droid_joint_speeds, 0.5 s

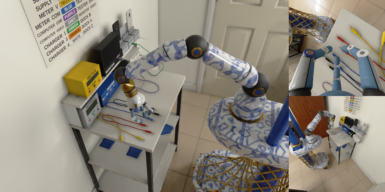R joints -18 50 7 69 3 82 22, 509 212 906, -37 0 -93, 93 0 -37, 29, tips 0 -22 146, 20 12 147, -19 11 147. Torso joints 513. Base. Camera 180 912 1749, 31 -67 -67, -92 -38 -4

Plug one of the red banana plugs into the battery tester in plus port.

[-0.07, 0.05, 0.00, 0.26, 0.01, -0.33, 0.06, 0.79, 0.000, 0.000, 0.000, 0.000, 0.000, 0.000, 0.000, 0.000, 0.000, 0.000, 0.000, 0.000, 0.000]
